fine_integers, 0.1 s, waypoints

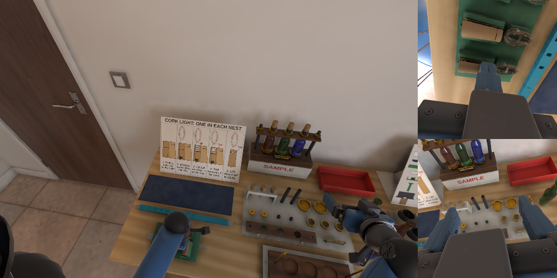R 453 -328 364, 82 0 -57, 0 -100 0, 94. L 347 155 65, 9 0 -100, 100 4 9, 0. Base. Camera 109 14 927, 67 12 -73, 18 -98 0
45267,-32849,36410,-27863,18,-14504,9400,34731,15546,6475,21377,22143,943,0,0,0,0

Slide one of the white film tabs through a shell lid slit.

45258,-32827,36393,-27938,25,-14452,9400,34687,15563,6358,21474,22066,932,0,40,2,-2
